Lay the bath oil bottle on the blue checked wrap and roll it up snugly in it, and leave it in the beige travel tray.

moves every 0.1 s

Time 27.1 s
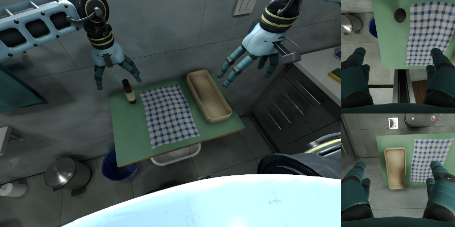C559 R549574325500600500404500473112t519434631i519566631m481566631r481434631e608521276 L451592338500600500596500526111t519566631i519434631m481434631r481566631e404536277

R499499498 L499499498
B500495500
B499484500
R501500499 L501500499 B498470501
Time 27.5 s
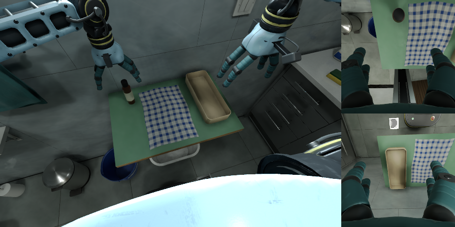C559 R549574325501600500404501473112t519434631i519566631m481566631r481434631e609521276 L452592338501600500596499526111t519566631i519434631m481434631r481566631e405536277

B497460501
B497457501
B497463500
B498477500
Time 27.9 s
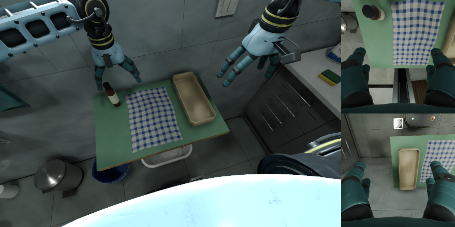C559 R548575325499600500404499473112t519434631i519566631m481566631r481434631e604520275 L451592337499600500596501526111t519566631i519434631m481434631r481566631e400536276

hold
hold
hold
L500499499
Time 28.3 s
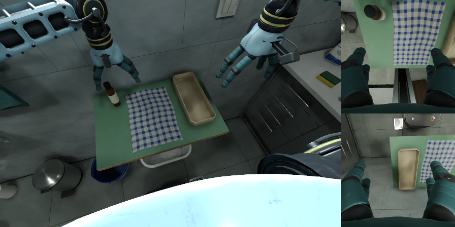C559 R549574325501600500404501473112t519434631i519566631m481566631r481434631e610520277 L451592338501600500596499526111t519566631i519434631m481434631r481566631e405536277

hold
hold
hold
hold
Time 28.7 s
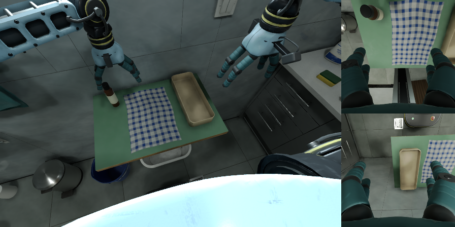C559 R549574325500600500404499473112t519434631i519566631m481566631r481434631e607521276 L451592338500600500596501526111t519566631i519434631m481434631r481566631e403536277

hold
hold
hold
hold
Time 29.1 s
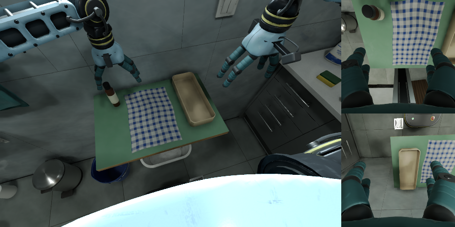C559 R549574325500600500404500473112t519434631i519566631m481566631r481434631e608521276 L451592338500600500596500526111t519566631i519434631m481434631r481566631e404536277

R501503497501498501500t500511500i500490500m500490500r500510500 L498501498502501500500t500489500i500511500m500511500r500489500
R500506496502495503500t500512500i500488500m500488500r500512500 L493504497504503499500t500488500i500512500m500512500r500488500
R500513493503490505500t500511500i500489500m500489500r500511500 L487508496507506499500t500489500i500511500m500511500r500489500
R501518491504486507500t500511499i500490499m500490499r500510499 L483511495509509498500t500489500i500511500m500511500r500489500
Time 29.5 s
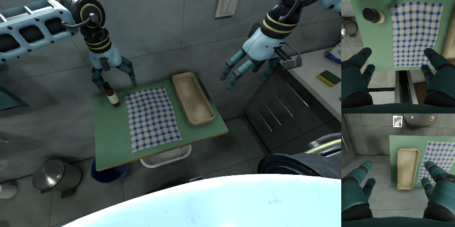C559 R549577324496600502406497466091t519447631i519554632m481554632r481446632e610525275 L449594337501600505598498522091t519553631i519446631m481446631r481554631e401536275

R502524489505483508500t500511500i500489500m500489500r500511500 L481513494512511498500t500489500i500511500m500511500r500489500
R501526489505481509500t500511500i500489500m500489500r500511500e511601501 L480514494513512498500t500499500i500503500m500503500r500497500
R500526489505480510500t500512500i500489500m500489500r500511500e498611499 L480515493513512498500t500491500i500516500m500516500r500484500
R499527488505480510500t500511500i500489500m500489500r500511500e490596490 L479516494513512498500t500497500i500504500m500504500r500496500
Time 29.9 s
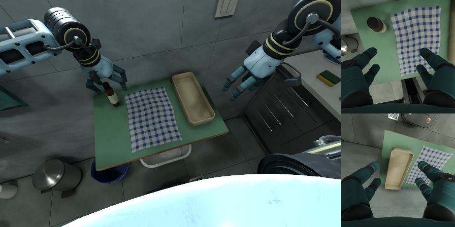C559 R549586321482598506417488445064t519462631i519541631m481541631r481459631e614557275 L442599336505598520600494507069t519544632i519458632m481458632r481542632e390539268

R501527488506481509500t500512500i500489500m500489500r500511500e490571476 L478516494513512497500
R502527488506481509500t500512500i500489500m500489500r500511500e492549469 L478515493513512497500
R503527488506481509500t500511500i500488500m500488500r500512500e494535465 L478515492513512497500
R503527488506481509500t500505500i500489500m500489500r500511500e493528465 L479515493513512498500
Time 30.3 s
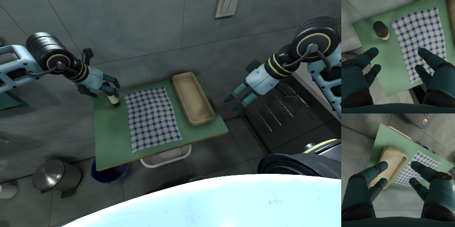C559 R549595317469595507434484427037t519476631i519528632m481528632r481472632e611579265 L435604335512593534599490491069t519543631i519457632m481457632r481543632e382543258

R503527489506481509500t500504500i500494500m500494500r500506500e494523465 L479516494513512498500
R502527490506481509500i500498499m500498499r500502499e495516465 L479515494514512498500
R502527490506481509500t500506499i500493498m500493498r500507498e494514467 L478515494514512498500
R502526489506481509500t500500499i500498500m500498500r500502500 L478515494514512498500
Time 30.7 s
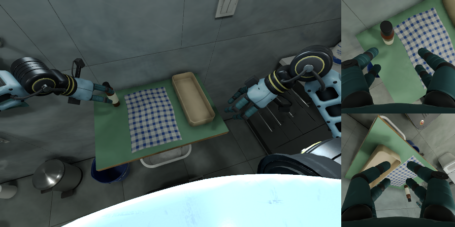C559 R550605314457590505455483412026t519480631i519522631m481522631r481478630e609586253 L428609333520586546596491475069t519543631i519457632m481457632r481543631e375547247

R502526489506481509500t500499500 L479516494513512498500
R501526490506481510500 L479516495513513498500
R501527490506480510500 L479516495513513497500
R502527490506480510500 L479516495513512497500
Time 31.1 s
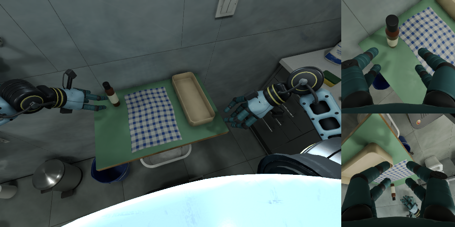C559 R550614311446584500478486403028t519478631i519522631m481522631r481478631e605591243 L421615332531578555591493459070t519543631i519457632m481457632r481543631e371551237

R502527490506480509500 L479516494513512497500
R502527490506481509500 L480516495514512498500
R501527490506481509500 L483517498513511498500
R502526490506481510500 L488518502512508498500
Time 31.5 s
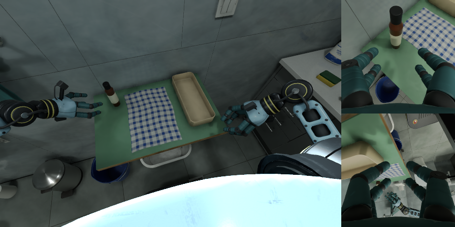C559 R550623308437577492503492400028t519478631i519522631m481522631r481478631e603593239 L415621332541567562584497446070t519543631i519457631m481457632r481543631e370555230

R502526491505481509500 L496519508510505498500
R502524492505483509500 L503519513509503497500
R501519493504486507500 L507517513
R501513495503490505500 L507513510504501498500
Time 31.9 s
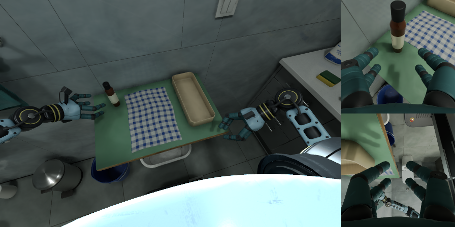C559 R551631305432571483523498403028t519478631i519522631m481522631r481478631e602594239 L416627336546560566582500443070t519543631i519457632m481457632r481543631e371561232

R501507496 L505506505
hold
hold
hold
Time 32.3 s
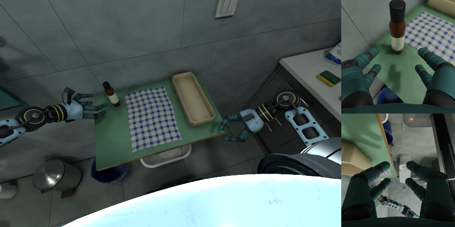C559 R551633304432571481526500403028t519478631i519522631m481522631r481478631e602594239 L416628337546559566582500443070t519543631i519457632m481457632r481543631e372562234

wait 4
L500499498
hold
hold
L501499499
hold
hold
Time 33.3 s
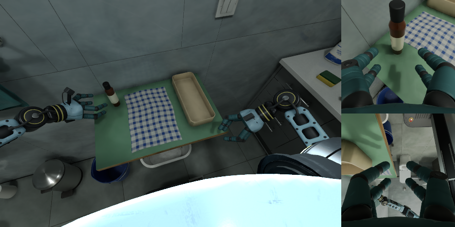C559 R551633304432571481526500403028t519478631i519522631m481522631r481478631e602594239 L417628337546559566582500443070t519543631i519457631m481457632r481543631e372562234

L505503506504500498500t500496500i500504500m500504500r500496500
L510507514507500495500
L516511523512500492500t500496500r500496500
L519514528514500490500t500497500i500505500m500505500r500495500
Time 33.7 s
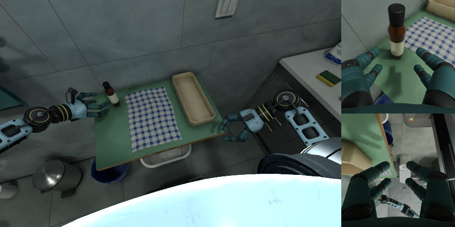C559 R551633304432571481526500403028t519478631i519522631m481522631r481478631e602594240 L420630341549552570582500442063t519539631i519460632m481460632r481540631e374569236

L519515528514499491500t500490499i500516498m500516498r500484498e529560505
L516514525511499492500t500496499i500506499m500506499r500494499e532555505
L512511518507498495500t500502500i500497500m500497500r500503500e526539505
L509507512e518523506
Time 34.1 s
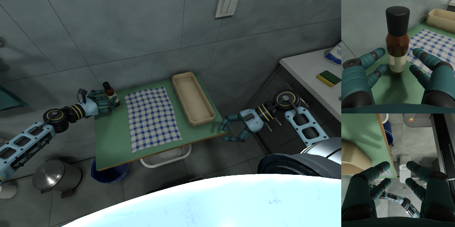C559 R551633304432571481526500403028t519478631i519522631m481522631r481478631e602594239 L426634350554537576582499442050t519535631i519468631m481468631r481532631e383587238

L506503506
L503501502501500500500
hold
hold
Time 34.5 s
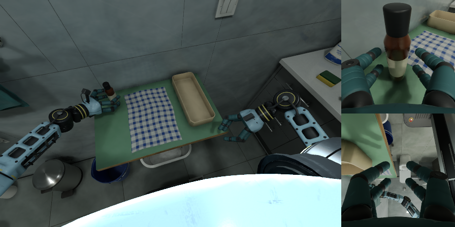C559 R551633304432571481526500403028t519478631i519522631m481522631r481478631e602594239 L427635352553536577582500443059t519538631i519462631m481462631r481537631e386590239

hold
Lt500494500i500506500m500506500r500494500
Lt500488500i500512500m500512500r500488500
Lt500488500i500512500m500512500r500488500
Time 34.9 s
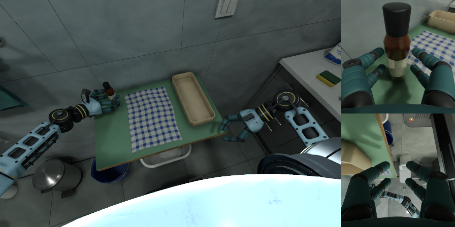C559 R551633304432571481526500403028t519478631i519522631m481522631r481478631e602594239 L427635352553536577582500443044t519530631i519469631m481469631r481531631e386590239

Lt500488500i500512500m500512500r500488500
Lt500496499i500506499m500506499r500494499
Lt500492497i500514496m500514496r500487496
Lt500485494i500523491m500523491r500478491
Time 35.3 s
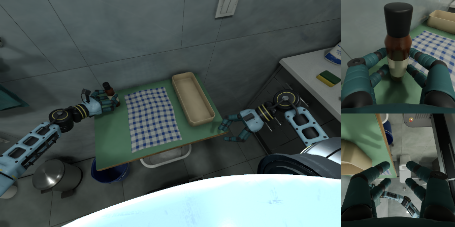C559 R551633304432571481526500403028t519478631i519522631m481522631r481478631e602594239 L427635352553536577582500443030t519523630i519476631m481476631r481523631e386590239

Lt500482493i500528488m500528488r500473488
L500498499r500474489
L500494499
L500487499
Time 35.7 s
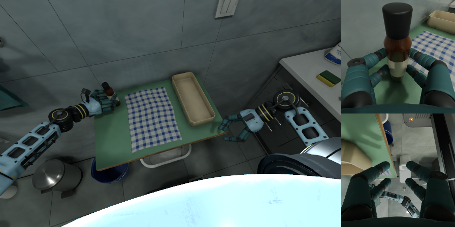C559 R551633304432571481526500403028t519478631i519522631m481522631r481478631e602594239 L427634352553536577582500443028t519522630i519477631m481477631r481522630e386590238

L502480498499501502500e489485501
L507476496497502505500e484474505
L515481491492505511500e480458514
L522489486488507516500e482447523
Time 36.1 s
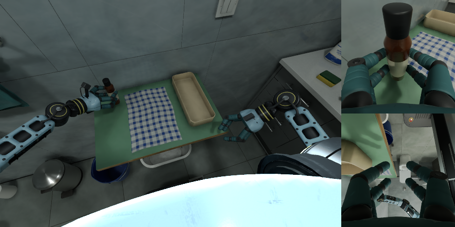C559 R551633304432571481526500403028t519478631i519522631m481522631r481478631e602594239 L431628350553544573580503440028t519522630i519477631m481477631r481522630e381581240

L526498482485509520500e488445528
L527502481484509522500e497455529
L527504480483509523500e504469528
L529504481483509524500e510480529
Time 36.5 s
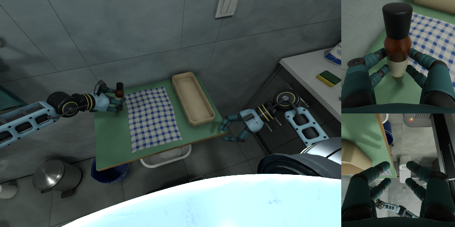C559 R551633304432571481526500403028t519478631i519522631m481522631r481478631e602594239 L440630344545569556571511430028t519522630i519477631m481477631r481522630e378565250

L530504481483509524500e516485533
L531504481483509524500
L531504481483510523500
L532505481483510523500
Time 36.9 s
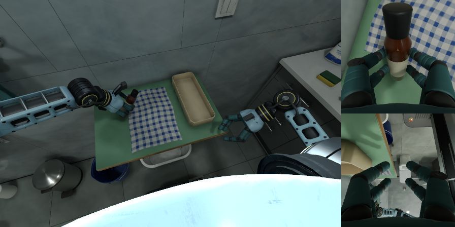C559 R551633304432571481526500403028t519478631i519522631m481522631r481478631e602594239 L449632337527589537559515421028t519522630i519477631m481477631r481522630e384560261

L532505481483510523500
L532505481483510523500
L533505480483510523500
L533506480483510523500
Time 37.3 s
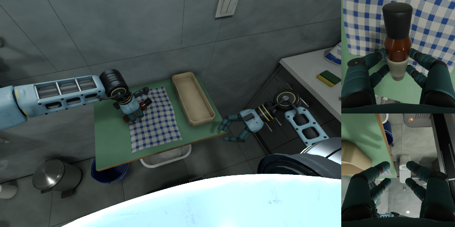C559 R551633304432571481526500403028t519478631i519522631m481522631r481478631e602594239 L459635330503599516545513412028t519522630i519477631m481477631r481522630e398557274

L534506479483510524500
L534506479483510523500
L533507479483509522500
L530508481484509520500
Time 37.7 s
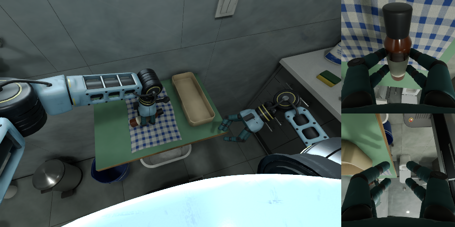C559 R551633304432571481526500403028t519478631i519522631m481522631r481478631e602594239 L469638324476597498532506405029t519522630i519477631m481477631r481522630e419558284

L523512484488507516500
L516516489492505511500
L508518493
L503517497
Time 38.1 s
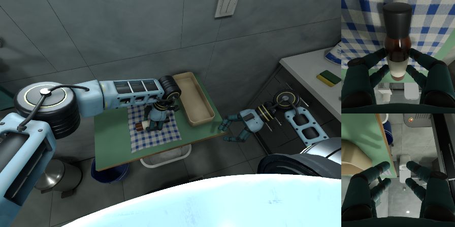C559 R550633304432571481526500403028t519478631i519522631m481522631r481478631e601594239 L474643320463592490526500403029t519522630i519477631m481477631r481522630e435562286

L500512498500500500500
L499508499
hold
hold
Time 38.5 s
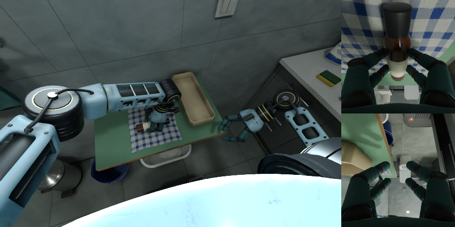C559 R551633304432571481526500403028t519478631i519522631m481522631r481478631e601594239 L474646320463592490526500404029t519522630i519477631m481477631r481522630e437565286

hold
Lt500485495
hold
L499500498
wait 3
Lt500488497i500521492m500521492r500481493
R498499499 L499498499t500496499i500507498m500507498r500493498
R492499499501500499500 L499496499t500501500i500499500m500499500r500501500
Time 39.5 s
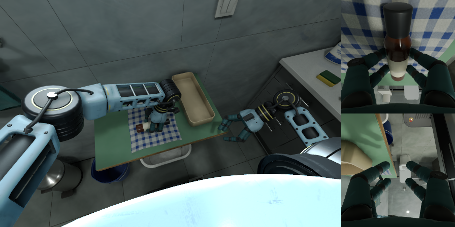C559 R550633304432571481526500403028t519478631i519522631m481522631r481478631e601594239 L474646320463592490526500403030t519523630i519476631m481476631r481523630e436565286

R483499498501499497500 L499493499t500503500i500497500m500497500r500503500
R468499497502499495500 L499484499t500505500i500495500m500495500r500505500
R455499496502500493500 L498476498t500510500i500491500m500491500r500510500
R445499495503500491500e495508518 L494469497i500491500
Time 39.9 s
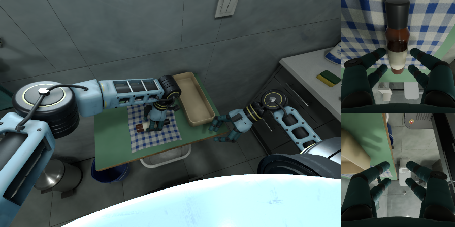C559 R539633304437575482527500404028t519478631i519522631m481522631r481478631e601595241 L474640320463593490526500403045t519531630i519469631m481469631r481530630e435562286

R441498495503500490500e492511525 L487466496501500498500i500495500m500495500
R438498495504500490500e487515532 L476467493501500496500t500502500
R438498495504500490500e481518537 L464471488501500493500t500500501r500501501
R437499495504500490500e473522539 L454475485502500492500t500500501
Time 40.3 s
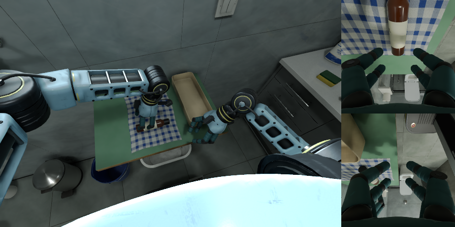C559 R518633302447583485527500404028t519478631i519522631m481522631r481478631e597599251 L465629318469595492526501403052t519534631i519466631m481466631r481534631e422554286

R438498495503500490500e463524540 L449477483502500491500
R441500496503500489500 L446477483502499491500
R446501497504500487500 L446478482502499490500
R453504499505500484500 L446478482502499490500
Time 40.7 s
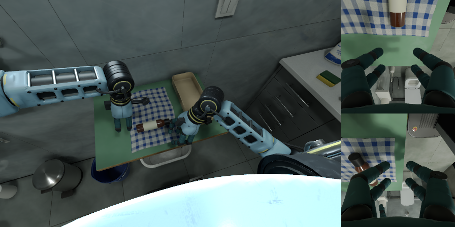C559 R499634302459590488527500404028t519478631i519522631m481522631r481478631e584607266 L448622312480598496526501403052t519534631i519466631m481466631r481534631e400548276

R458505501506500482500e453505545 L446479482502500490500
R463508503506500481500e455497547 L445479483502500491500
R466509504506500480500e454492546 L446479483502500491500
R469509504506500480500e452489540 L448480483502500491500
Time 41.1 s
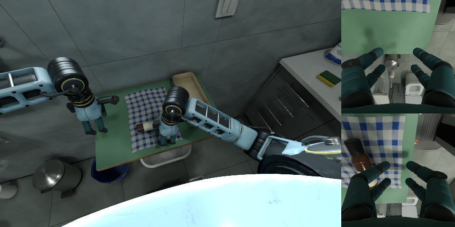C559 R486637303482598494527499404028t519478631i519522631m481522631r481478631e568608281 L430614307492600499526501403052t519534631i519466631m481466631r481534631e382545258

R471508503506500481500e453487535 L452481484502500492500
R477506502505500485500e461487526 L461485487501500494500
R484504502504500490500e472489518 L473489491500500496500
R492502501502500495500e485493510 L486493495500500498500
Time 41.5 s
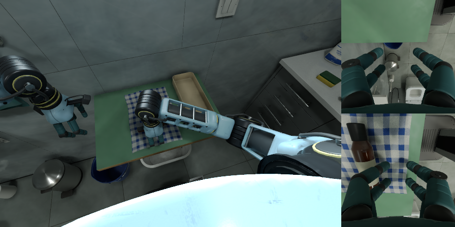C559 R479639304500600500527500404028t519478631i519522631m481522631r481478631e554604292 L417610303500600500526501403052t519534631i519466631m481466631r481534631e374545242

hold
hold
hold
R501499499
hold
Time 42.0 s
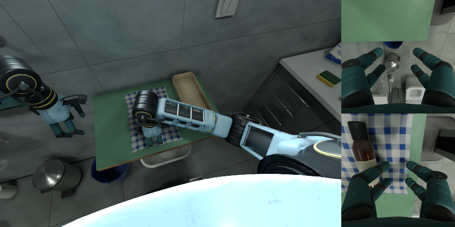C559 R478639304500600500527500404028t519478631i519522631m481522631r481478631e552603292 L416609303500600501526501403052t519534631i519466631m481466631r481534631e373545240

hold
hold
R502499499 L503499499
hold
hold
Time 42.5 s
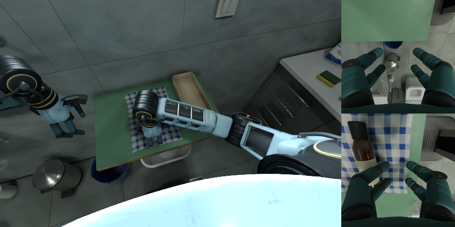C559 R479639304500600500527500404028t519478631i519522631m481522631r481478631e552603292 L416609303500600500526500403052t519534631i519466631m481466631r481534631e373545240

hold
R501506499e502497503
R500512499e504494507
R500518499e505492509
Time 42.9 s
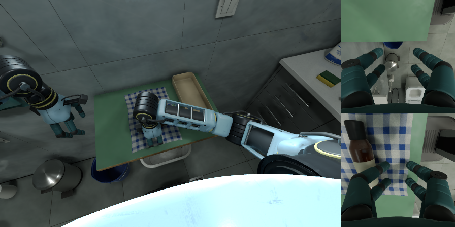C559 R478642304500600500527500404028t519478631i519522631m481522631r481478631e553602293 L417609303500600501526501403052t519534631i519466631m481466631r481534631e373545240

R500519499e504492510
R500517499e503493508
R501513499e503494507
R501509500e502495505
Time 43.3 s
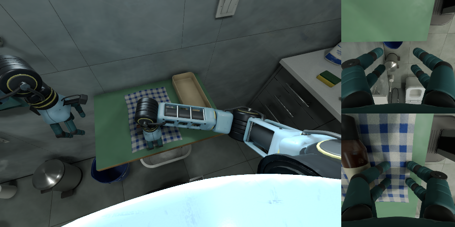C559 R478647304500600500527500404028t519478631i519522631m481522631r481478631e554600296 L417609303500600500526501403052t519534631i519466631m481466631r481534631e373545240

R501507500e502495505
hold
L501500500
hold
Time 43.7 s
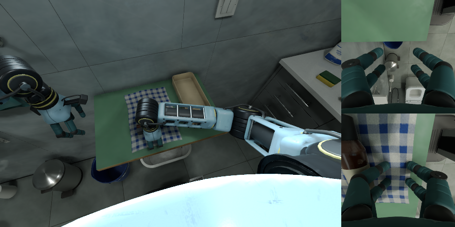C559 R478648305500600500527500404028t519478631i519522631m481522631r481478631e554598298 L416609303500600501526501403052t519534631i519466631m481466631r481534631e373545241

hold
hold
Rt500505500i500495500m500495500r500505500
hold
Rt500505500i500495500m500495500r500505500
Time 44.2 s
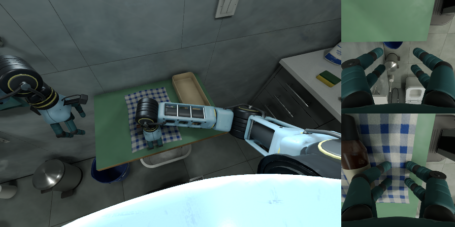C559 R478648305500600500527500404022t519481631i519519631m481519631r481480631e554598298 L416609303500600500526501403052t519534631i519466631m481466631r481534631e373545241

R502503499t500505500i500495500m500495500r500505500
Rt500505500i500495500m500496500r500505500
Rt500505500i500495500m500496500
Rt500505500i500496500m500496500r500504500
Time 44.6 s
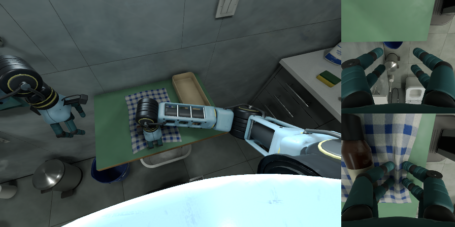C559 R478648304500600500527500404011t519487631i519514631m481514631r481486631e555598298 L416609303500600500526501403052t519534631i519466631m481466631r481534631e373545241

Rt500505500i500496500m500496500r500504500
Rt500505500i500496500m500496500r500504500
Rt500505500i500496500m500496500r500504500
Rt500504500i500496500r500504500
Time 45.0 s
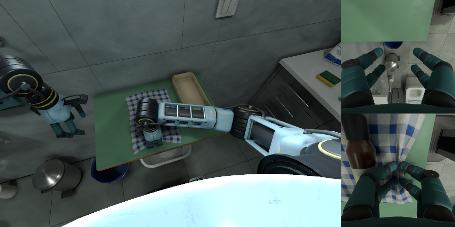C559 R478648304500600500527500404000t519493631i519509631m481510630r481490631e555598298 L416609303500600500526501403052t519534631i519466631m481466631r481534631e373545241

Rt500504501i500496501m500497501r500504501
Rt500499500m500496500r500504500
Ri500500499m500496500r500505500
Rt500500499i500500499m500494500r500506500
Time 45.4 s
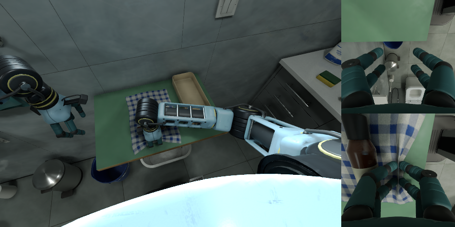C559 R478648305500600500527500404000t519492632i519508632m481508631r481492632e554598298 L416609303500600501526501403052t519534631i519466631m481466631r481534631e373545241

Rm500496499r500502499
Rt500510496i500485494m500486493r500514493
Rt500518490i500473485m500474483r500527483
Rt500524486i500465476m500465475r500536475
Rt500524485r500535475
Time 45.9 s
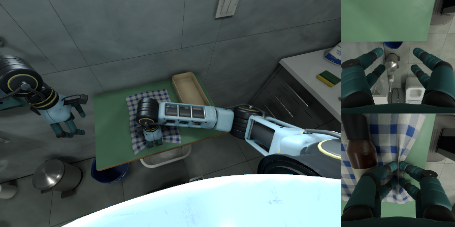C559 R478648304499600500527500404000t519493631i519508631m481508631r481492632e555598298 L416609303500600501526501403052t519534631i519466631m481466631r481534631e373545241

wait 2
R501502499
R501500499
R502498497
R503496493
R504496488
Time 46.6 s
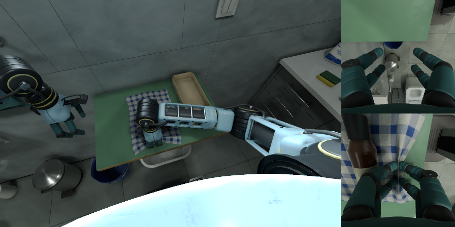C559 R479647303500600500527500404000t519493631i519508631m481508631r481492632e555598297 L417609303500600500526500403052t519534631i519466631m481466631r481534631e373545240

R505496484
R506498481e504499501
R506499480e505496504
R506500480e504496504
